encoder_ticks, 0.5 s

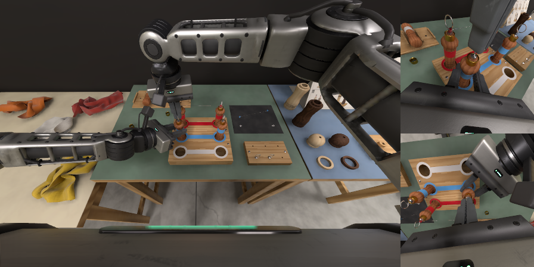R joints 93 -1 -94 80 93 -88 -108, 413 74 167, 0 -4 -100, -15 99 -4, 1. L joints 62 57 -102 126 -11 -30 79, 414 75 89, 62 -62 -47, -71 -71 0, 27. Torso joints 475. Base. Head 0 55. Camera 112 0 487, 57 0 -82, 0 -100 0
3108,2039,973,2962,3110,1044,819,1,2748,2701,883,3479,1919,1706,2944,27,475,0,0,2048,2048,2673

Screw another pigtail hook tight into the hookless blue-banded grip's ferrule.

3107,2037,967,2951,3122,1048,1083,0,2749,2700,883,3479,1919,1707,2943,0,475,0,0,2048,2048,2673
